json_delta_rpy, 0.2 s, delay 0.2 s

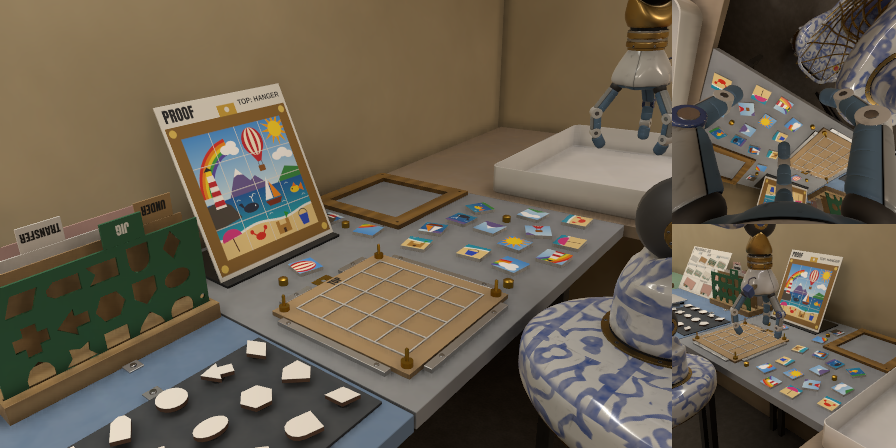R 237 -248 1052, 0 0 -100, -15 99 0, 93, tips 0 -59 147, 46 26 147, -46 26 147. Base. Camera -178 769 1321, 71 -59 -37, -66 -75 -6

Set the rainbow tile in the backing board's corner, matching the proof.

{"arm": {"position": {"x": 21.5, "y": 10.0, "z": -5.0}, "rotation": {"roll": 0.3, "pitch": -0.4, "yaw": 2.7}, "grip": 0.48, "thumb": {"thumb_x": 0.0, "thumb_y": 4.9, "thumb_z": 0.0}, "index": {"index_x": -0.8, "index_y": -0.5, "index_z": 0.0}, "middle": {"middle_x": 0.7, "middle_y": 0.5, "middle_z": 0.0}}}
